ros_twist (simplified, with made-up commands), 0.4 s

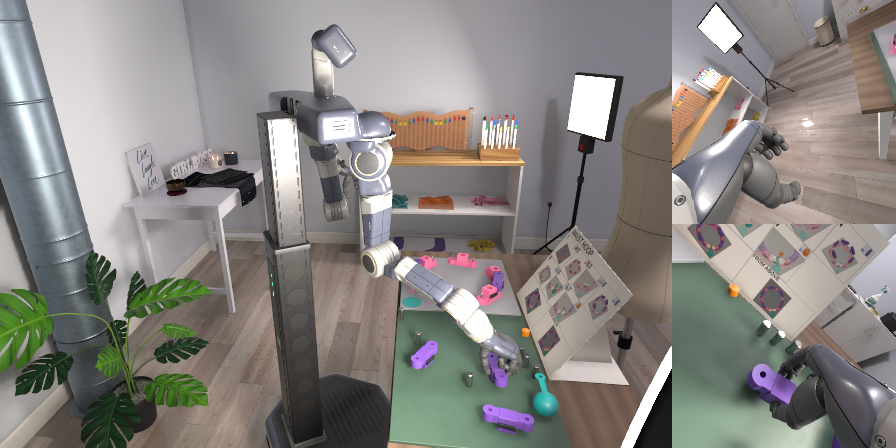R 287 -530 37, 0 0 -100, 93 -36 0, 31, tips 15 23 124, 23 69 125, 6 69 125, -10 40 63, -21 39 57. L 303 470 212, 0 0 -100, -100 -8 0, 49, tips 15 -15 124, 21 -79 125, 4 -79 125, -12 -79 122, -28 -81 109. Base. Camera -400 -1278 849, 31 87 -38, 94 -35 -4

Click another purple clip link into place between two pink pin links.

right_twist: {linear: {x: 0.002, y: 0.002, z: 0.088}, angular: {x: 0.00, y: 0.00, z: 0.00}}
right_gripper: {position: 0.017}
right_thumb: {thumb_x: 0.000, thumb_y: 0.000, thumb_z: 0.000}
right_index: {index_x: 0.000, index_y: -0.002, index_z: 0.000}
right_middle: {middle_x: 0.000, middle_y: -0.002, middle_z: 0.000}
right_ring: {ring_x: 0.000, ring_y: 0.000, ring_z: -0.009}
right_little: {little_x: -0.001, little_y: 0.001, little_z: -0.006}
left_twist: {linear: {x: 0.000, y: 0.000, z: 0.000}, angular: {x: 0.00, y: 0.00, z: 0.00}}
left_gripper: {position: 0.049}
left_thumb: {thumb_x: 0.000, thumb_y: 0.000, thumb_z: 0.000}
left_index: {index_x: 0.000, index_y: 0.000, index_z: 0.000}
left_middle: {middle_x: 0.000, middle_y: 0.000, middle_z: 0.000}
left_ring: {ring_x: 0.000, ring_y: 0.000, ring_z: 0.000}
left_little: {little_x: 0.000, little_y: 0.000, little_z: 0.000}
cmd_vel: {linear: {x: 0.000, y: 0.000}, angular: {z: 0.000}}
